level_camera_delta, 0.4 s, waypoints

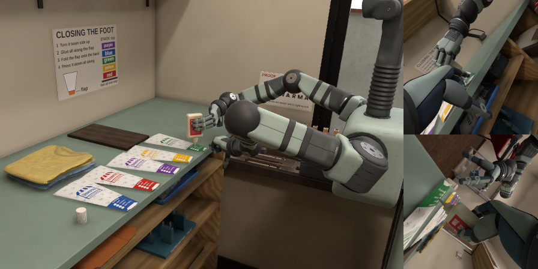R -6 444 1270, -91 27 -32, 33 -1 -95, 23, tips 13 18 105, 18 54 106, 3 53 105, -10 53 102. L 79 530 1213, -29 86 41, 50 51 -71, 61, tips 12 10 103, 13 -89 104, 5 -37 63, -9 -34 55. Base. Camera 1331, 2 35 94, 100 -4 0

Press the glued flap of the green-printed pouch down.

R500508501500499500485t499515497i499492498m501495498r500499500 L489507516500496500499t500499500i500500500m500500500r500500500 B500500500
